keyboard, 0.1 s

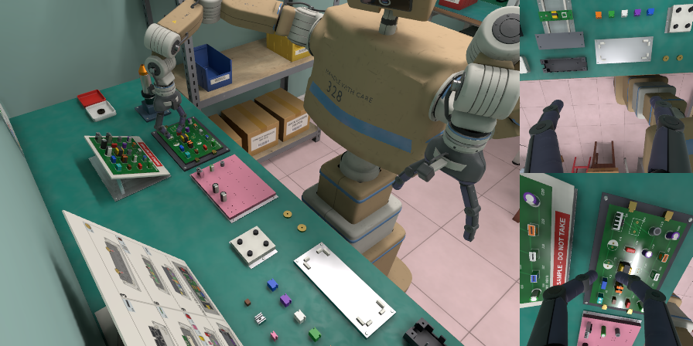R -279 717 967, -1 100 0, 68 1 73, 26, tips 0 -21 146, 0 21 146. L 309 496 444, 0 100 0, -59 0 81, 126, tips 0 75 146, 0 -74 147. Base. Camera 787, 0 68 73, 100 0 0

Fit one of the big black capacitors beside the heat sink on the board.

R> d15 s22 q3
